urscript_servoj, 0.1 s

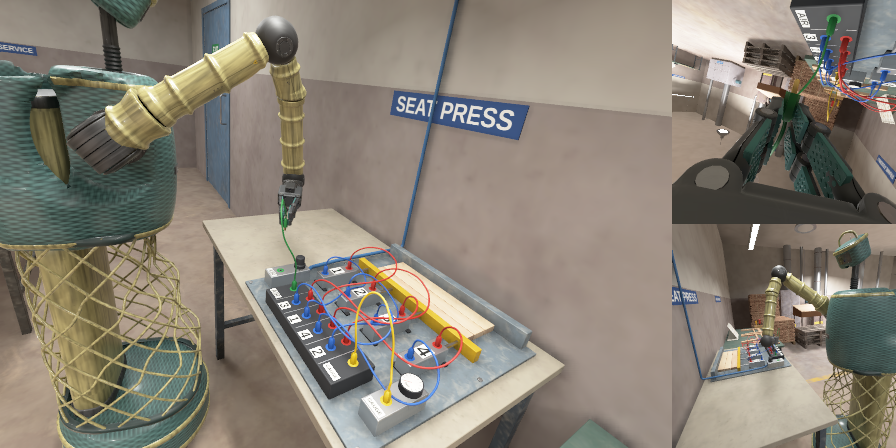R joints 129 -2 24 117 -60 -97 -3, 546 -230 251, -25 -93 -26, 97 -26 0, 14. Torso joints 719. Base. Camera 369 -1215 649, 31 87 -38, 95 -29 12
servoj([2.2515, -0.0283, 0.4209, 2.0396, -1.0496, -1.6951, -0.0531])
rq_move(224)
set_torso([0.719])
set_base([0.000, 0.000, 0.0000])

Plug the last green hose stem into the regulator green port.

servoj([2.1505, -0.0618, 0.3859, 2.0164, -1.0643, -1.6787, 0.0048])
rq_move(255)
set_torso([0.720])
set_base([0.000, 0.000, -0.0003])
